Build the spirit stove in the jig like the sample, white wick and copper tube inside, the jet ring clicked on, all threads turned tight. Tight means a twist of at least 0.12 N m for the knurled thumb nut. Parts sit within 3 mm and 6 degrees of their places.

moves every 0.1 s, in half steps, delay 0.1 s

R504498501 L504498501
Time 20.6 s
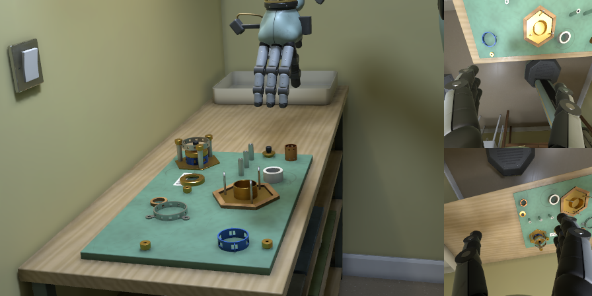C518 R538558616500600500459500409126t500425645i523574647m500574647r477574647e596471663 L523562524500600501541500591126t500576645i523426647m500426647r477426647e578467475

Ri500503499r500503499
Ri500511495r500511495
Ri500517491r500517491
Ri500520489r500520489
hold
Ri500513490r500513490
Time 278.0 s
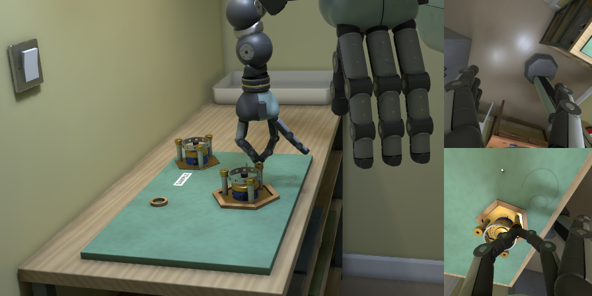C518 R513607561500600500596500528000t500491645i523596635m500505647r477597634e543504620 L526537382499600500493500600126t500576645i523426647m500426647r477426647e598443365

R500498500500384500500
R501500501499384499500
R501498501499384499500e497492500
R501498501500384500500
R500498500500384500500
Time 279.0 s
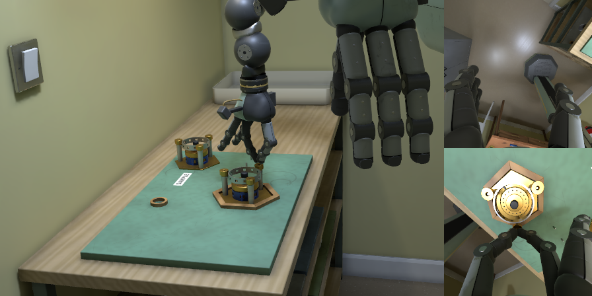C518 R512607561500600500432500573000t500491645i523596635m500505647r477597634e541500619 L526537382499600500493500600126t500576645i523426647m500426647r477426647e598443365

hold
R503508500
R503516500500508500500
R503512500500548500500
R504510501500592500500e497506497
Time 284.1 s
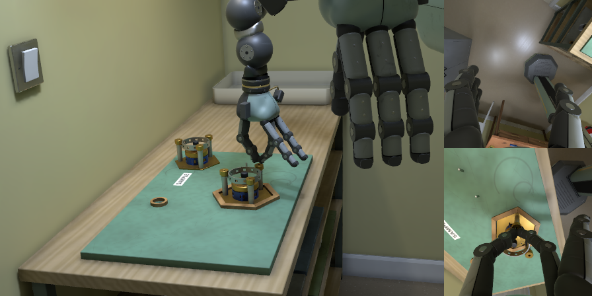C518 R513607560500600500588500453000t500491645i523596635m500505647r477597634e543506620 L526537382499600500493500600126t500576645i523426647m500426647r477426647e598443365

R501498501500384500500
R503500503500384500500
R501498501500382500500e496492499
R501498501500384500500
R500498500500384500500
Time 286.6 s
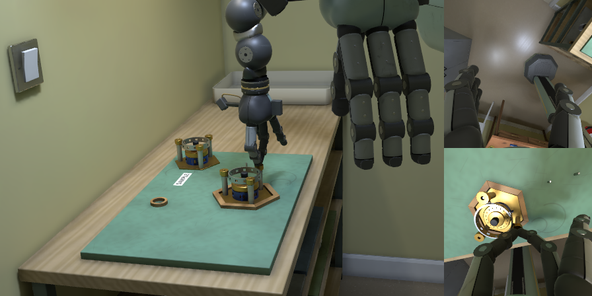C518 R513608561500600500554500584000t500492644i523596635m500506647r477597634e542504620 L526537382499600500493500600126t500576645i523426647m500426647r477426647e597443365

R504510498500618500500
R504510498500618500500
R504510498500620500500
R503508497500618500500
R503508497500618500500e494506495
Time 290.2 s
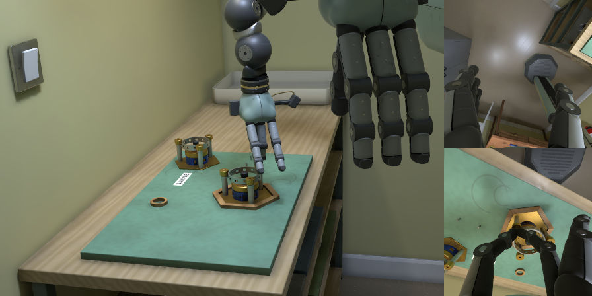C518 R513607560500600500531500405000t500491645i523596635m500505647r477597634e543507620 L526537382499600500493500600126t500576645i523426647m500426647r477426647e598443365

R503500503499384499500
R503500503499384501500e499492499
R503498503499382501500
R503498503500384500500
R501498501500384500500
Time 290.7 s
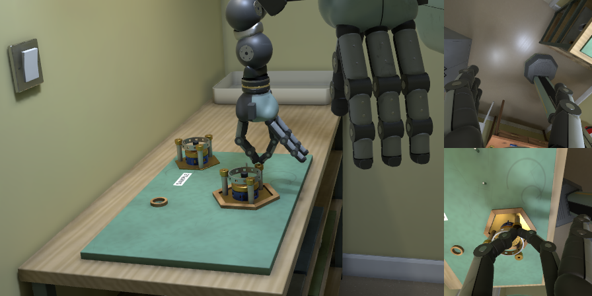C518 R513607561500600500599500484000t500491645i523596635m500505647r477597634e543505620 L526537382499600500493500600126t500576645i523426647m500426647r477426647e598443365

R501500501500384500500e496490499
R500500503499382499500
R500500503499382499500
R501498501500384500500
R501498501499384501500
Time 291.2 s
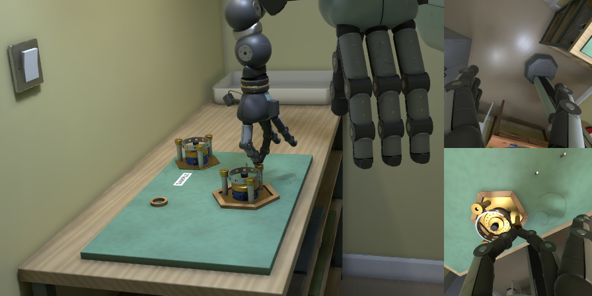C518 R513607561500600500560500580000t500491645i523596635m500505647r477597634e543504620 L526537382499600500493500600126t500576645i523426647m500426647r477426647e598443364

R500498500500384500500e493492496
R500498500500384500500
R500498500499384499500
R500500500499392499500e494490498
R500500500500432500500
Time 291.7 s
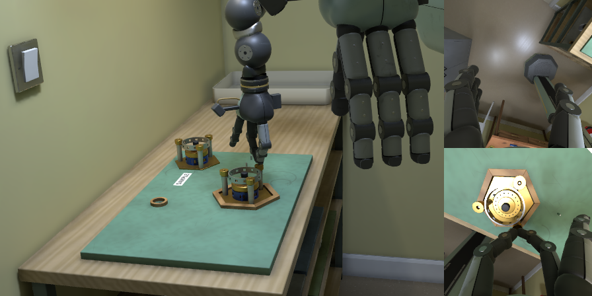C518 R512607561500600500457500590000t500491645i523596635m500505647r477597634e542503620 L526537382499600500493500600126t500576645i523426647m500426647r477426647e598443365

R501498501500476500500
hold
hold
R503512500
R504522501500508500500
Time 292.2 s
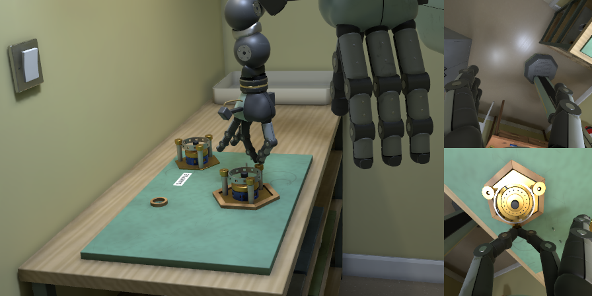C518 R512607561500600500432500573000t500491645i523596635m500505647r477597634e541501619 L526537382499600500493500600126t500576645i523426647m500426647r477426647e598443365

R503516503500548500500
R504516504501594501500
R504516504501616501500
R506516502500620500500e500508500
R506516502500620500500
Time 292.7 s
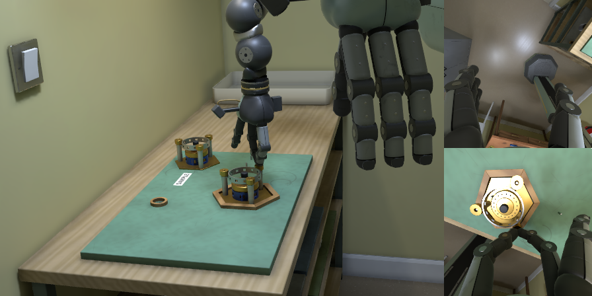C518 R512608561499600500481500598000t500492644i523596635m500505646r477597634e542504620 L526537381499600501493499600126t500576645i523426647m500426647r477426647e598443365

R506516502501620499500
R506516500501620499500
R506516500500620500500
R506516500500618500500e499510499
R506516500500620500500e496508496
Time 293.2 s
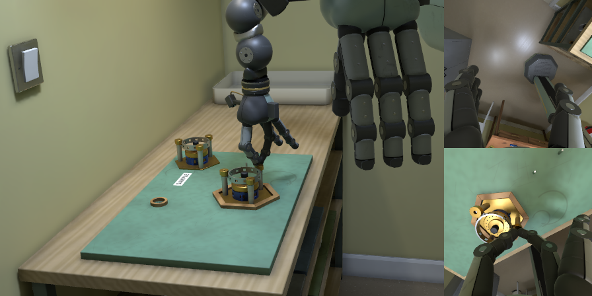C518 R513608561499600500579501561000t500492644i523596635m500506646r477597634e543506620 L526537381499600500493499600126t500576645i523426647m500426647r477426647e597443365

R504516498501620499500e494510498
R504516498499620499500e498514496
R503514497499620499500e497514495
R503514497500620500500e497512497
R503514497500620500500e496510496
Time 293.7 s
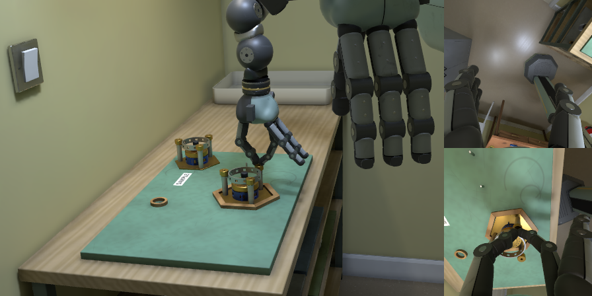C518 R513608561499600500590501456000t500492644i523596635m500505646r477597634e543507620 L526537382499600500493500600126t500576645i523426647m500426647r477426647e597443365

R501514499500620500500
R501514499499620499500
R500514500499620499500
R501514501499620499500
R503514503500620500500e500506500
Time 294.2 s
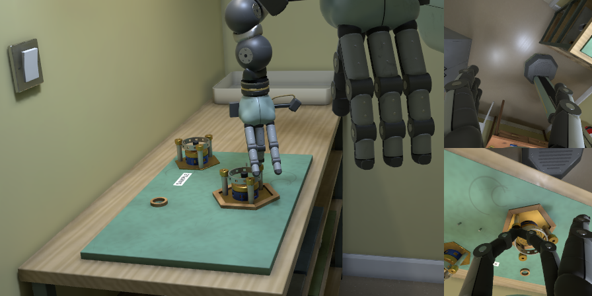C518 R512608560499600500501500400000t500491644i523596635m500504646r477597634e543509620 L526537381499600500493500600126t500576645i523426647m500426647r477426647e598443365

R503514503500620500500
R504514501500620500500
R506514502500620500500
R506514502499612499500
R506514502499572499500
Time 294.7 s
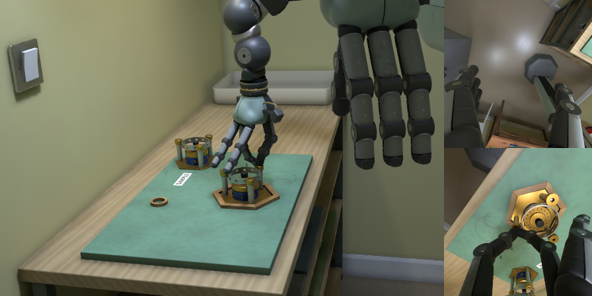C518 R512608560499600501411500454000t500492644i523596635m500504646r477597634e544510620 L526537381499600500493500600126t500576645i523426647m500426647r477426647e598443365

R504514501500526500500
hold
hold
R506502502t500498501i500506495m500504501r500505495
R509492502500494500500t500494501m500508501
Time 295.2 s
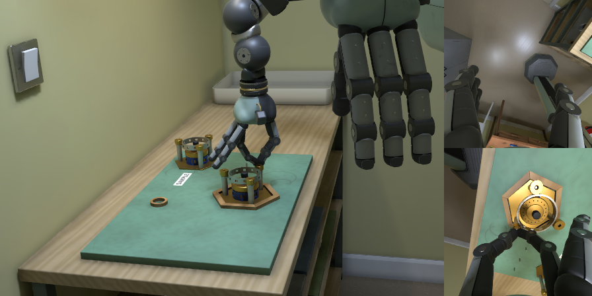C518 R512608561500600500401500483000t500492644i523596635m500504646r477597634e544511620 L526537381499600500493499600126t500576645i523426647m500426647r477426647e597443365

R506490502500458500500t500491500i500506495m500511500e500488503
R503492500499418501500t500489500m500512500e497486500
R503496500497398500500t500490500i500502498m500511500
R503498500499394499500m500507500
R501500501500396500500
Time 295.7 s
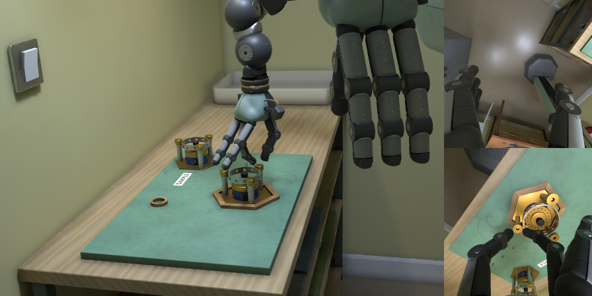C518 R513607561500600500422500437018t500482645i523602630m500517647r477598633e545509621 L526537382499600500493500600126t500576645i523426647m500426647r477426647e598443365

R500500500500394500500i500502498
R503500500500396500500i500503497e493490496
R503500500500396500500
R503498500500394500500
R503498500500394500500
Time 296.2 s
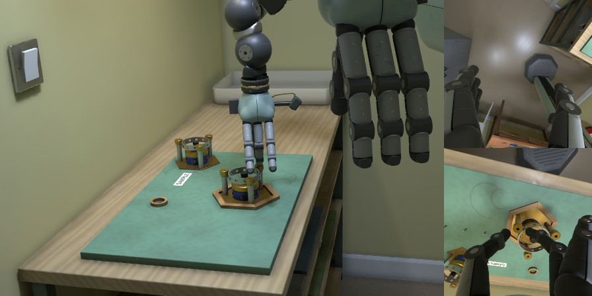C518 R513607561500600500519500402025t500478645i523600631m500521647r477598633e544507621 L526537382499600500493500600126t500576645i523426647m500426647r477426647e598443365

R500498500499394499500
R500500500499402499500
R501500501500438500500
hold
hold
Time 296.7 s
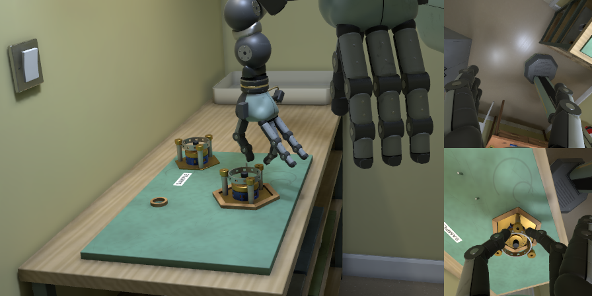C518 R513607561500600500581500442025t500478645i523600631m500521647r477598633e544507620 L526537382499600500493500600126t500576645i523426647m500426647r477426647e598443365

hold
R503508500
R503518500
R501520499e493502496
R501514501
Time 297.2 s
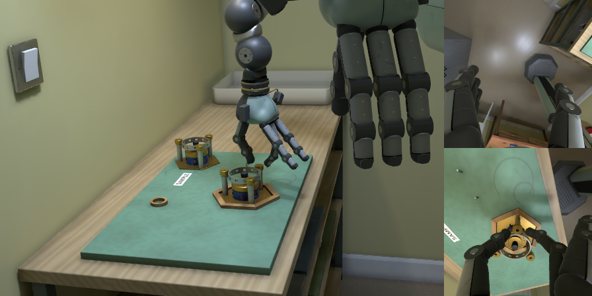C518 R513609561500600500582500443025t500478645i523600631m500521647r477598633e543508620 L526537382499600500493500600126t500576645i523426647m500426647r477426647e598443365

R501506501
hold
hold
Rt500502500i500502498m500498500
Rt500505500m500495500
hold
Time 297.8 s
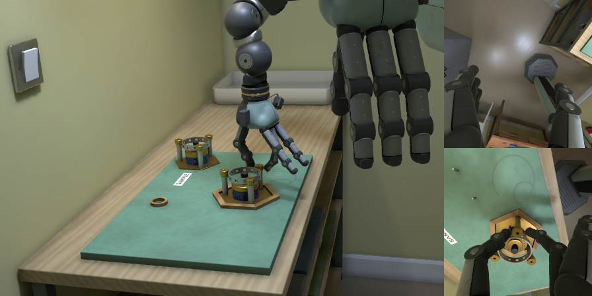C518 R513611561500600500582500443024t500478645i523600631m500520647r477598633e543508620 L526537382499600500493500600126t500576645i523426647m500426647r477426647e598443365

Rt500505500m500495500
Rt500505500m500495500
Rt500500499m500495500
Rt500513495i500502499m500481492r500503497
Rt500525487i500499501m500464478r500501499
Rt500535479i500495504m500453463r500498502
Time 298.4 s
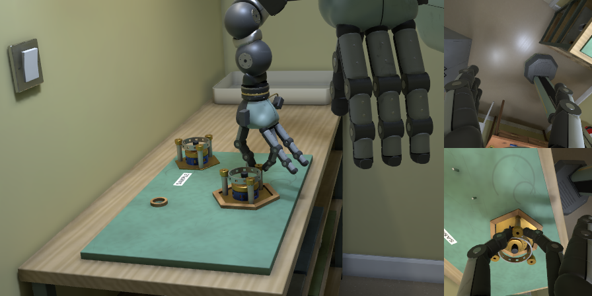C518 R513611561500600500582500443014t500482645i523600632m500514647r477597634e543508620 L526537382499600500493500600126t500576645i523426647m500426647r477426647e598443365

Ri500494505m500455465r500496503
R503498500499504501500i500493505m500454465r500495503
R503498500499534501500i500494505r500495503
R503498500500566500500i500494504r500494504
R503498500500582500500i500493504r500493504
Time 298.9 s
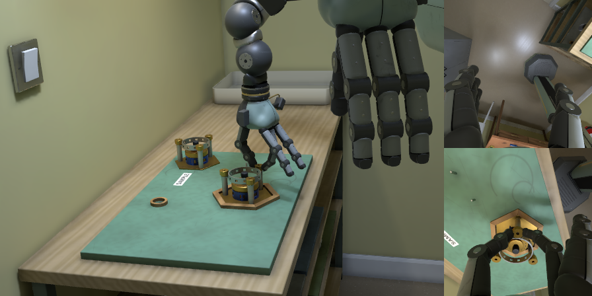C518 R513611561500600500576500434012t500484644i523593637m500513646r477591638e543509620 L526537382499600500493500600126t500576645i523426647m500426647r477426647e598443365

R503498500501580501500
R503498500501550501500i500495503r500495503
Ri500494503r500495502
hold
R503498500500502500500
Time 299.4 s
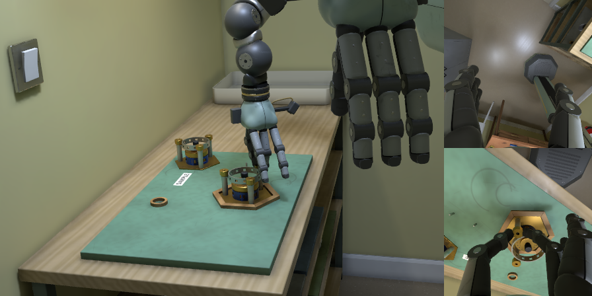C518 R513611561500600500533500406012t500484644i523583643m500514646r477582643e544510620 L526537382499600500493500600126t500576645i523426647m500426647r477426647e598443365

Ri500496501r500497501
hold
Rt500526487i500498501m500462477
Rt500509496i500502500m500486494r500501500
Rt500499500i500503499m500500501
Rm500501500
hold
Rt500500499m500500499
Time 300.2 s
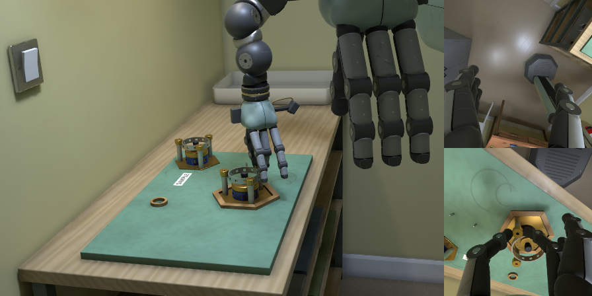C518 R513611561500600500533500405017t500481645i523581644m500516647r477580644e544510620 L526537382499600500493500600126t500576645i523426647m500426647r477426647e598443365

Rt500498499m500502499
Rt500496499m500503499
Rm500504500
Rt500498500i500501500m500502500r500502499
R500498500500492500500t500499501i500511494m500502501r500512493
R500498500500458500500i500514492r500514492e494494498
R503498500500424500500i500516489m500502500r500513492
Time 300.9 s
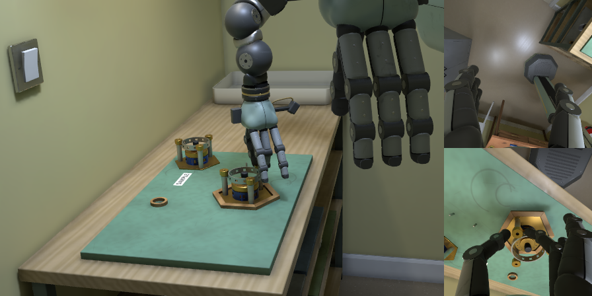C518 R513611561500600500535500406024t500478644i523584643m500519646r477583643e544510620 L526537382499600500493500600126t500576645i523426647m500426647r477426647e598443365

R503498500500408500500m500501500r500512491
R503498500500410500500r500509493
R501498501500444500500i500504497r500507494e496492499
R501500501500480500500i500503498
Ri500504497r500502498
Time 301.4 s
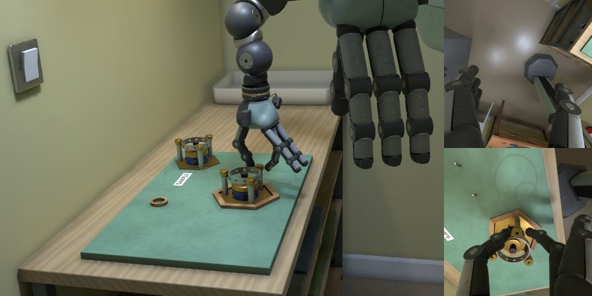C518 R513611561500600500587500450025t500477645i523597634m500521646r477600631e543508620 L526537382499600500493500600126t500576645i523426647m500426647r477426647e598443365

Ri500504496
Rt500501500m500499500
Rt500504500m500495500
hold
Rt500504500m500495500
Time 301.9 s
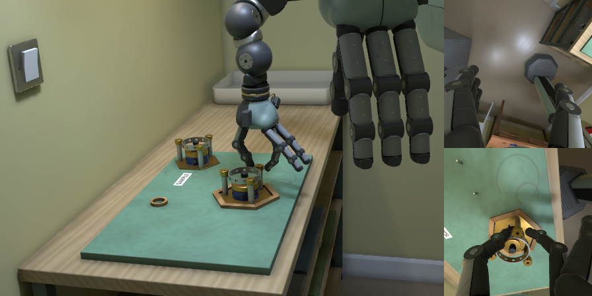C518 R513611561500600500587500451024t500478645i523602630m500520646r477602629e543508620 L526537382499600500493500600126t500576645i523426647m500426647r477426647e598443365

Rt500504500m500495500
Rt500502500m500495500
Rt500505498i500500501m500491496
Rt500518492i500496503m500472485r500496503
R501498501t500530483i500494505m500458470r500494505
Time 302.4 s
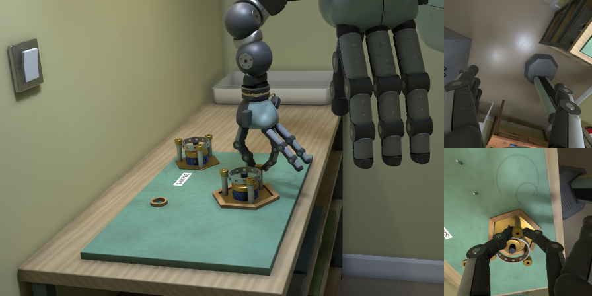C518 R513611561500600500587500451015t500482645i523603629m500514647r477602629e543508620 L526537382499600500493500600126t500576645i523426647m500426647r477426647e598443365

Rt500533481i500492507m500455466r500494505
Rt500533481i500494505m500455466r500494505
Rt500532481i500496503r500494505
R503496500500506500500i500496503r500493505
R503496500500540500500r500493504
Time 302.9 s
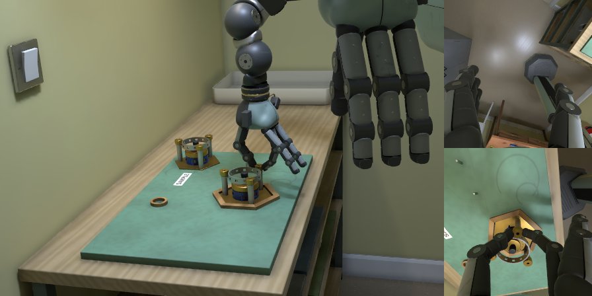C518 R513611561500600500587500451012t500484644i523592638m500513645r477594636e543508620 L526537382499600500493500600126t500576645i523426647m500426647r477426647e598443365

R503496500499576501500r500493504
R503496500500594503500r500493504
R503496500501592501500r500493504
R503498500500558500500i500499500r500493504
R503496500500522500500r500494503
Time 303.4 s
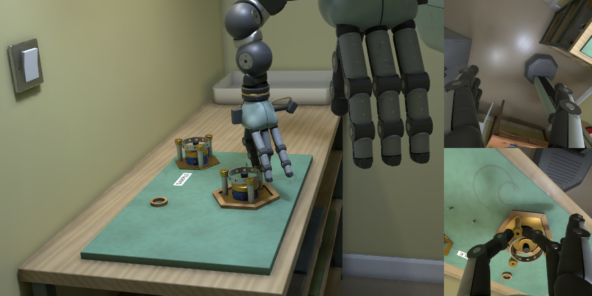C518 R513612561500600500535500406012t500484644i523589640m500514645r477582643e544510620 L526537382499600500493500600126t500576645i523426647m500426647r477426647e598443365

R503496500e494492498
Ri500496502r500497501
Ri500494503
Rt500525487i500495503m500463477
Rt500509497i500501499m500486495r500501500
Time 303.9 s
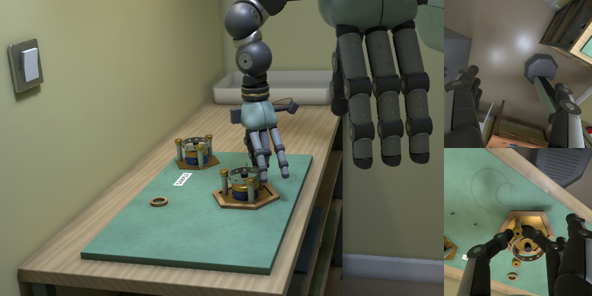C518 R513611561500600500534500406012t500484644i523584642m500514646r477578645e543509620 L526537382499600500493500600126t500576645i523426647m500426647r477426647e598443365

Rt500499500i500505498m500500501
Rm500501500
hold
Rt500500499i500500499m500500499
Rt500498499i500502498m500502499
hold
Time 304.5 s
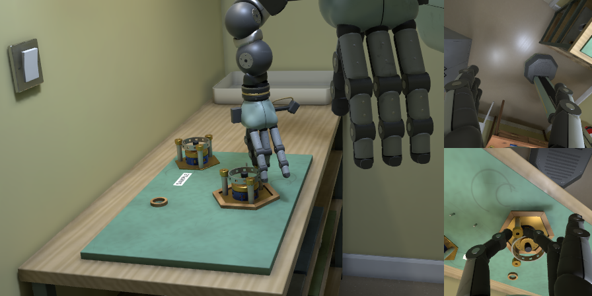C518 R513611561500600500533500406017t500481644i523589640m500516646r477579645e544509620 L526537382499600500493500600126t500576645i523426647m500426647r477426647e598443365

Rt500498499i500503498m500502499
Rt500499500i500503498m500501500r500502499
Rt500499501i500506496m500502501r500512493
Ri500513491m500503501r500514492
Rt500499501i500511492r500515491
Rr500513491
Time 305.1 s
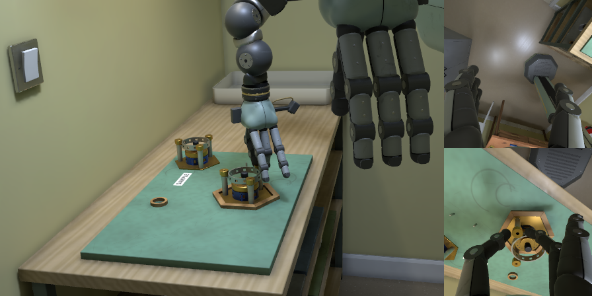C518 R513611561500600500533500406023t500478644i523592638m500520646r477590639e543509620 L526537382499600500493500600126t500576645i523426647m500426647r477426647e598443365

Rr500510492
R501496501t500497500i500504497m500502500
R501484501t500494500i500504497m500506500
R501468499t500491500i500504496m500509500r500502498
R501446499t500492500i500504496m500508500
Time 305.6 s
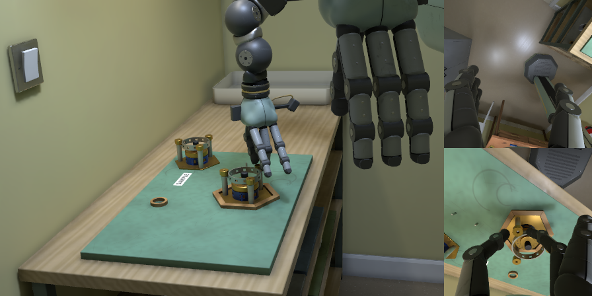C518 R513609561500600500533500406031t500475645i523599633m500523646r477601630e544509620 L526537382499600500493500600126t500576645i523426647m500426647r477426647e598443365

R501428501r500501499e505464507
R501422501i500502498e502452504
R503426500e501448501 Le494496500
R501444499e497454497
R501466499i500502498e497470497
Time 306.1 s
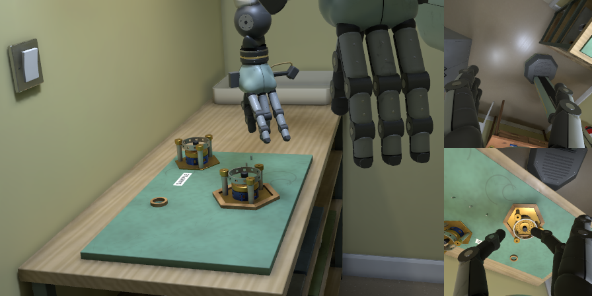C518 R513591561499600500533500406044t500469645i523597634m500530646r477602629e545498622 L526537382499600500493500600126t500576645i523426647m500426647r477426647e598442364

R500482500e497484497
Ri500503497e497494497
hold
Ri500505496
R503498500
hold
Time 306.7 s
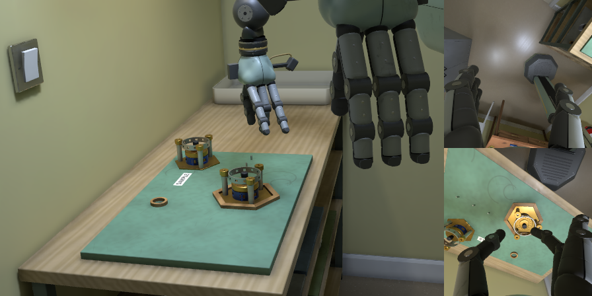C518 R513588561500600500533500406044t500468645i523595635m500530646r477602629e545494622 L526537382499600500493500600126t500576645i523426647m500426647r477426647e598443365

Ri500504496
Ri500504497
hold
Ri500504496
Ri500502498
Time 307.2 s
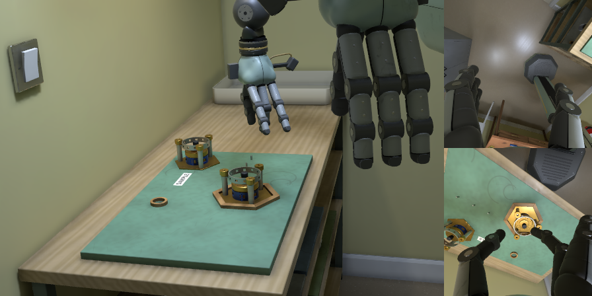C518 R513587561500600500533500406044t500468645i523601631m500530646r477602629e545494622 L526537382499600500493500600126t500576645i523426647m500426647r477426647e598443365

hold
hold
hold
hold
hold
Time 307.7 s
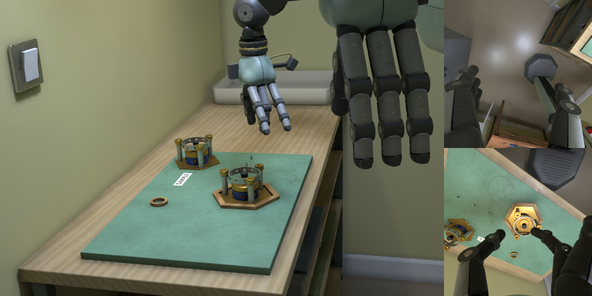C518 R513587561500600500533500406044t500468645i523603629m500530646r477602629e545494622 L526537382499600500493500600126t500576645i523426647m500426647r477426647e598443365

hold
hold
hold
hold
hold
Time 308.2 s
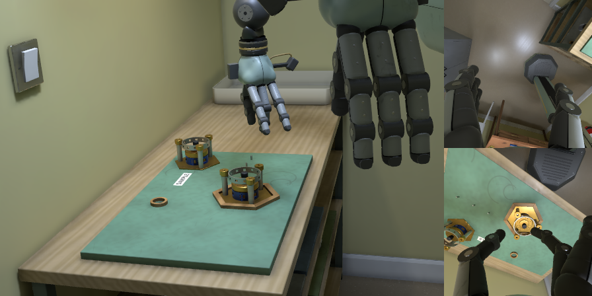C518 R513587561500600500533500406044t500468645i523603629m500530646r477602629e545494622 L526537382499600500493500600126t500576645i523426647m500426647r477426647e598443365

done
